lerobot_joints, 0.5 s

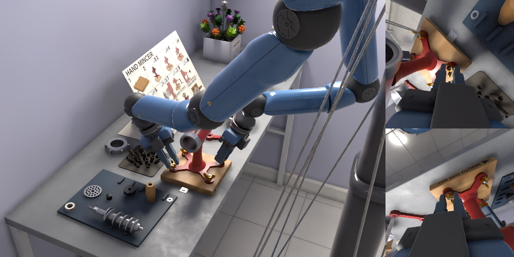R joints -29 -26 113 -6 -65 -137, 329 -103 55, 37 10 -92, 18 97 17, 20. L joints -22 32 43 17 -97 139, 464 -11 55, -45 -12 -89, 78 44 -45, 20. Torso joints 845. Base. Camera -40 945 901, 34 -76 -55, -91 -42 1
{"right_j1.pos": -29.0, "right_j2.pos": -25.9, "right_j3.pos": 112.8, "right_j4.pos": -6.0, "right_j5.pos": -65.2, "right_j6.pos": -137.1, "right_grip.pos": 21, "left_j1.pos": -22.4, "left_j2.pos": 32.3, "left_j3.pos": 42.6, "left_j4.pos": 16.6, "left_j5.pos": -97.0, "left_j6.pos": 139.1, "left_grip.pos": 21, "t1.pos": 844.6, "forward.pos": 0.0, "left.pos": 0.0, "turn_left.pos": 0.0}

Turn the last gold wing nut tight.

{"right_j1.pos": -28.7, "right_j2.pos": -25.9, "right_j3.pos": 112.8, "right_j4.pos": -5.8, "right_j5.pos": -65.5, "right_j6.pos": -76.9, "right_grip.pos": 21, "left_j1.pos": -22.5, "left_j2.pos": 32.4, "left_j3.pos": 42.5, "left_j4.pos": 16.3, "left_j5.pos": -96.8, "left_j6.pos": 82.3, "left_grip.pos": 21, "t1.pos": 844.4, "forward.pos": 0.0, "left.pos": 0.0, "turn_left.pos": 0.0}
